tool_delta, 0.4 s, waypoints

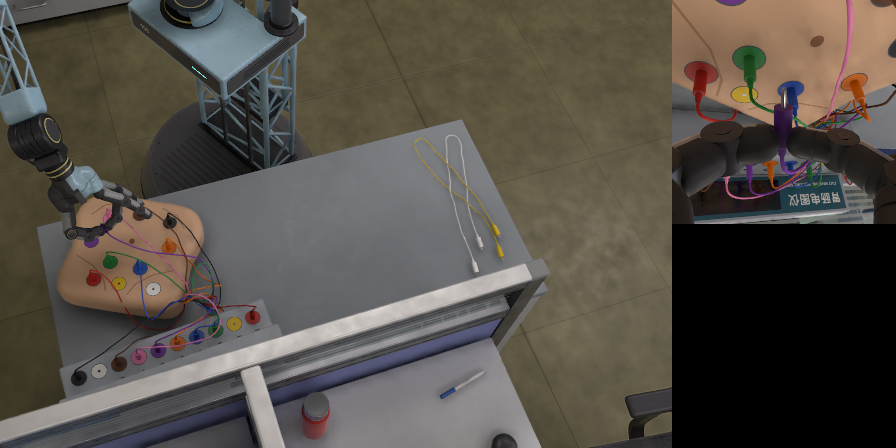R -428 1624 848, 40 85 -33, 78 -14 60, 4, tips 0 -15 157, 30 95 176, 0 12 160, -30 95 176. Base. Camera 1811, 5 88 48, 100 -6 0

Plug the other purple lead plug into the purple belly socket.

R546463482480484475496t500510494i500500500m500482489r500500500 B500500500
